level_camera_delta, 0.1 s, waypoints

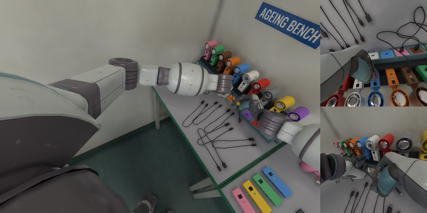R 408 622 455, -47 71 52, 74 0 68, 0, tips 24 47 133, 28 63 135, 9 56 78. L 424 612 603, 65 11 75, -8 -97 22, 0, tips 21 -46 153, 25 -68 155, 9 -56 78. Base. Camera 743, 0 82 57, 100 0 0

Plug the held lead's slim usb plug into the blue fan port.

R500500500500501500500t502509495i502491495m500499501 L502499501t502483494i503516494m500500500 B500500500
